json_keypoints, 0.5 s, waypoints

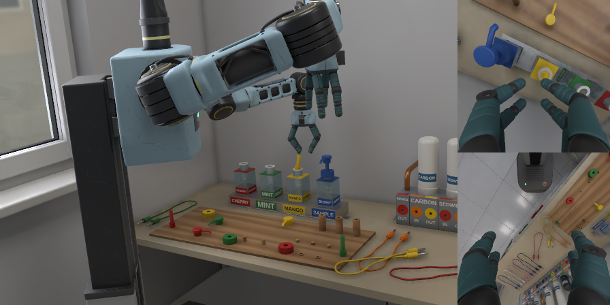R 411 -18 1256, 0 0 -100, 0 100 0, 112, tips 19 -66 131, 19 66 131, -19 66 131, -19 -66 131. L 480 561 1020, 0 0 -100, -96 27 0, 22, tips 19 18 130, 19 -20 131, -19 -20 131, -19 20 131. Base. Camera 112 -1282 1482, 6 97 -24, 99 -8 -8
{"right": {"points": [411.4, -17.8, 1376.4, 411.1, -83.8, 1256.5, 411.2, 47.9, 1256.3], "thumb": [18.6, -65.8, 131.2], "index": [18.6, 65.7, 131.2], "middle": [-18.6, 65.7, 131.2], "ring": [-18.6, -65.7, 131.2]}, "left": {"points": [480.6, 561.2, 1140.3, 460.1, 566.7, 1020.4, 500.2, 555.4, 1020.2], "thumb": [19.0, 18.0, 130.1], "index": [18.6, -19.9, 131.1], "middle": [-18.6, -19.9, 130.8], "ring": [-18.6, 19.5, 131.1]}, "base": [0.0, 0.0, 0.000]}

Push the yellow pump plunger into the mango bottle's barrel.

{"right": {"points": [411.5, -17.2, 1376.6, 411.1, -83.4, 1256.8, 411.2, 48.3, 1256.4]}, "left": {"points": [477.5, 570.4, 1138.6, 455.2, 576.7, 1018.7, 499.4, 564.2, 1018.6], "thumb": [19.1, 22.0, 132.1], "index": [18.6, -20.2, 131.2], "middle": [-18.6, -19.2, 131.1], "ring": [-18.6, 19.9, 131.2]}, "base": [-0.1, 0.1, 0.000]}
